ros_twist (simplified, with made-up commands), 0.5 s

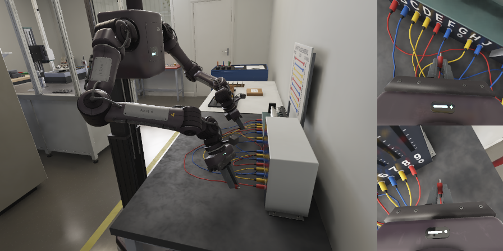R 526 -350 77, 46 -19 -87, -39 -92 0, 12. L 523 140 77, 46 19 -87, 39 -92 0, 12. Base. Camera 574 -964 551, -28 88 -39, 96 28 -5

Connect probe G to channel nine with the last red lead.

right_twist: {linear: {x: 0.099, y: 0.024, z: -0.036}, angular: {x: 0.00, y: 0.00, z: 0.66}}
right_gripper: {position: 0.000}
left_twist: {linear: {x: 0.099, y: -0.027, z: -0.036}, angular: {x: 0.00, y: 0.00, z: -0.65}}
left_gripper: {position: 0.000}
cmd_vel: {linear: {x: 0.000, y: 0.000}, angular: {z: 0.000}}
